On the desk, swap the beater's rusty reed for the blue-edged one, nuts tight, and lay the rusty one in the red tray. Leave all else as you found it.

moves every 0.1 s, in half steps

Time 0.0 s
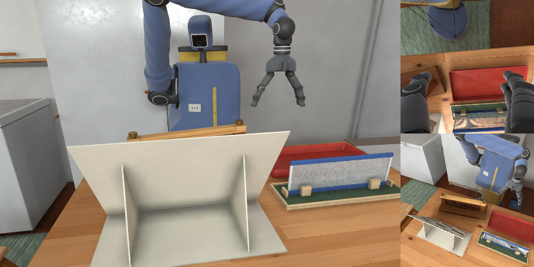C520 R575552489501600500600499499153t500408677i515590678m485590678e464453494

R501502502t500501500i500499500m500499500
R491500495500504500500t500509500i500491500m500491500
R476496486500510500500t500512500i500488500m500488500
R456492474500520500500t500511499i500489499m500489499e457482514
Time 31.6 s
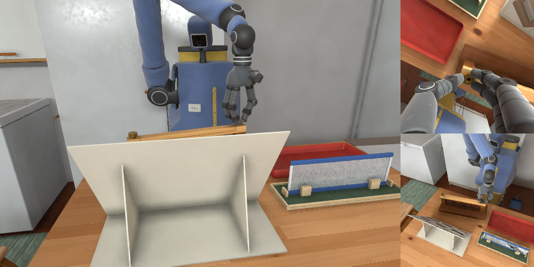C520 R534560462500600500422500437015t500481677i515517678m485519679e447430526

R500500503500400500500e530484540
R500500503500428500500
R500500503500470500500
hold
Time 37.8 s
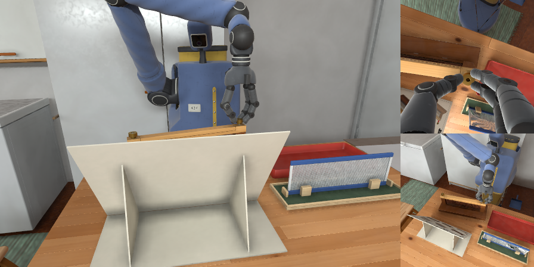C520 R533560461500600500589500546015t500480676i515516677m485518678e429451495

R506500501499414498500
R507500502499412498500
R507500502500406500500e510476528
R507500502500404500500
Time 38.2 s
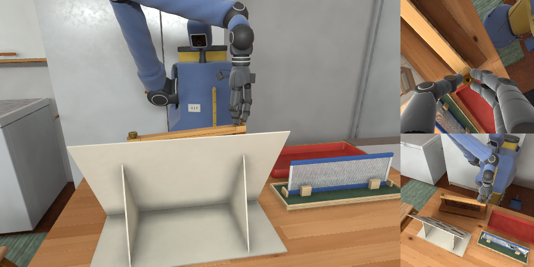C520 R533560461500600500538500592015t500480677i515516677m485518678e431448499

R508500504500402500500e511476530
R507500505502400499500e513474531
R507500505502400499500e514474533
R507500505500402500500e513478531
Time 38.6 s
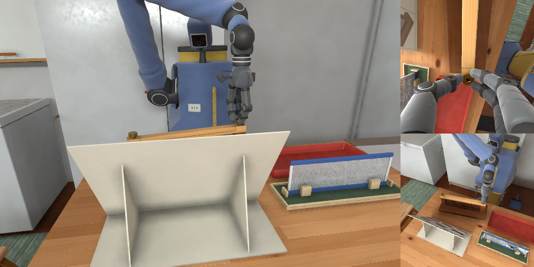C520 R533560461500600500464500593015t500480676i515516677m485518678e434442506

R507500505499398498500e514478533
R505500506502400499500e514478533
R505500506502402499500e517478533
R505500506502402499500e516478536
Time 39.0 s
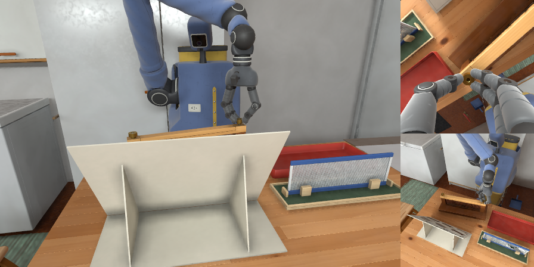C520 R534560461500600500409500542015t500480676i515516677m485518678e438437513

R504498507500400500500
R504500507500400500500
R504500507502400499500
R501500507502402499500e521480537
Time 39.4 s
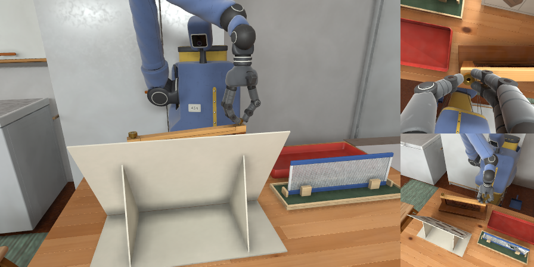C520 R534560461500600501406500466015t500481676i515516677m485519678e443433520

R499500506499402498500
R499500506500402500500
R499500506502400499500
R500500503502416499500e524486532
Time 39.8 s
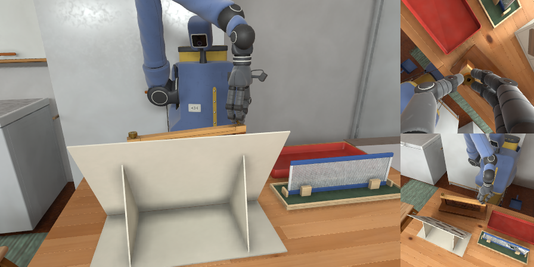C520 R534559462500600500454500411015t500481676i515516677m485519678e448429529

R501500502500456500500
hold
hold
R501502502500500500500
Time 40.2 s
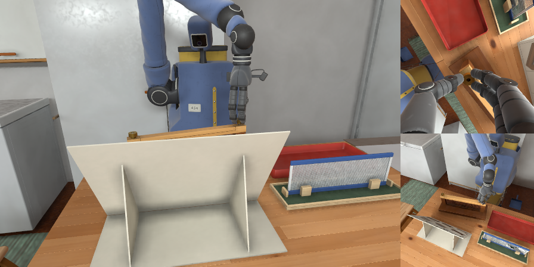C520 R534559462500600500464500407015t500481676i515516677m485519678e451428532

hold
R503500503
R501496502e489502493
R501494502e485504489
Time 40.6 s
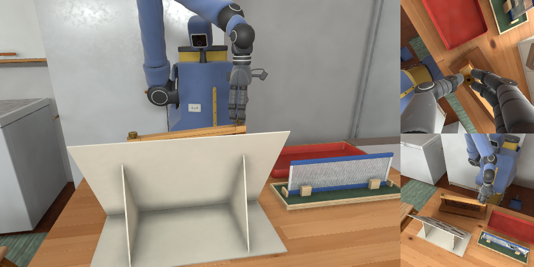C520 R534559462500600500464500407015t500481676i515516677m485519678e450428531

R501496502
hold
hold
R503488503i500493498m500489496e486504493
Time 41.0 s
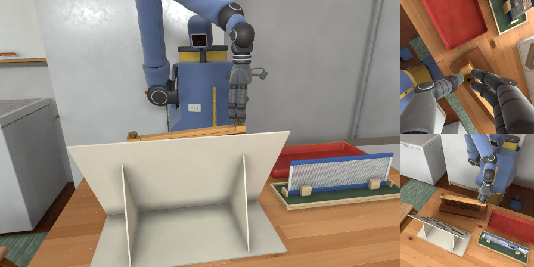C520 R534558462500600500464500407015t500481676i515516677m485519678e449428530

R503474500500502500500e473508483
R501460486500516500500e469512471
R501452470500534500500e469520456
R504464455500558500500e480530441
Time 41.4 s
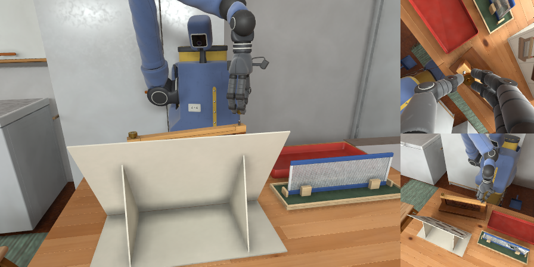C520 R534548457501600500447501415015t500481676i515516678m485519678e441431524

R503484443500578503500e498532442
R503500441500590503500e509530446
R504510442500596503500
R501520448498600501500
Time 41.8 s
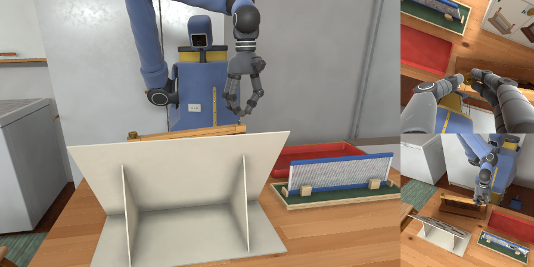C520 R534549444501600501405501469015t500481676i515516678m485519678e441439510

R501532455498602501500
R501540463498600501500
R503546472498598501500e498546442
R502548477498600501500
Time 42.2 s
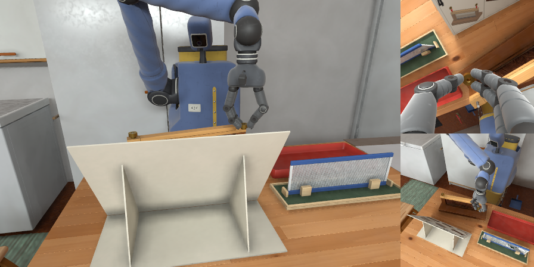C520 R534558435501600501411500545015t500481676i515516678m485519678e439449496

R502548483498596501500
R501546486500592503500e498540457
R501544486500584503500e505530468
R503542487498584501500e499536464
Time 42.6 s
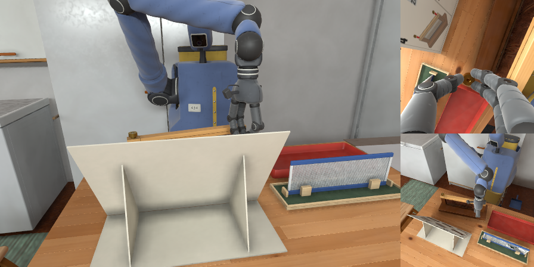C520 R534568431500600501460500592015t500481676i515516678m485519678e438459486

R501546486498588501500e493548457
R502550483498592501500e493554454
R502554480498594501500e495558453
R503558482498596501500e493560454
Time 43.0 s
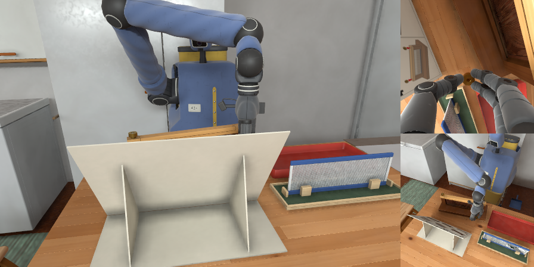C520 R533579427500600500530500595015t500481676i515516678m485519678e436471476

R503564485498596501500e493562454
R503568487498594501500e494562458
R501570492498572501500e500540474
R502568499500546500500e505520488
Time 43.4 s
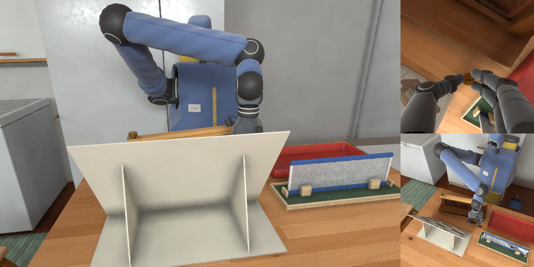C520 R533594424500600500580500560015t500481676i515516678m485519678e436483467

R503552503499522498500e502516490
R503536503
R500520503500502500500
hold
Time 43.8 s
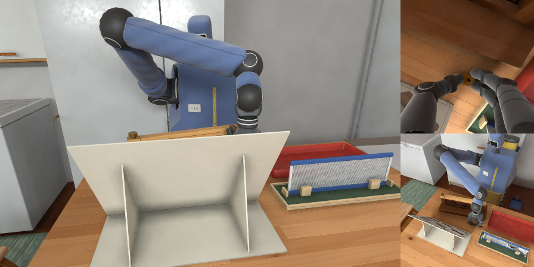C520 R533600424500600500584500555015t500481676i515516678m485519678e436486465

hold
Rt500507498i500496499m500493498
Rt500501500i500499500m500499500
Rt500499500i500501500m500501500
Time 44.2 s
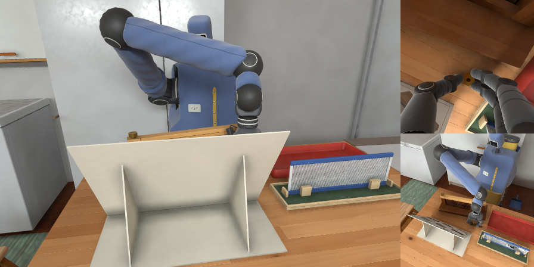C520 R533600424500600500584500555017t500479677i515517678m485520679e436486465

R501502502t500498500i500503500m500503500
Rt500497500i500504500m500504500
Rt500494500i500508500m500506500
Rt500492500i500511500m500508500
Rt500494500i500508500m500505500
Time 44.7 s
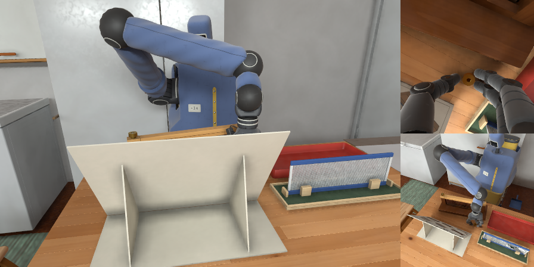C520 R533601424500600500584500555032t500472677i515526678m485527679e436486465

Ri500504500
R501496502t500497500i500502500m500502500
R501478502t500498500
R498458501500502500500
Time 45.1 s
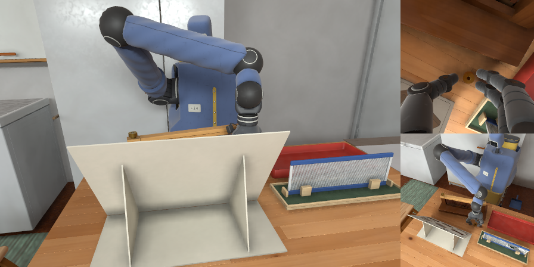C520 R533598424500600500583500555038t500469677i515529678m485529679e436485466

R483434504500514500500e485460526
R467418507500528500500e477432548
R451414509500540500500e464436551
R438420510498548501500e457444551
